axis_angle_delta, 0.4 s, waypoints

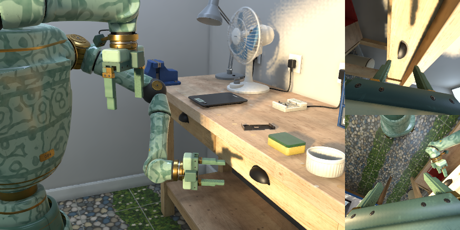R 479 -35 346, 0 0 -100, 0 100 0, 110. L 638 248 49, 95 32 -1, 1 1 100, 59. Camera 918 -708 548, -41 86 -30, 91 42 -1

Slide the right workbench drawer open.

right position: 0.0 0.0 0.0
left position: 7.6 2.3 0.1; rotation: -0.52 0.74 0.43 0.1
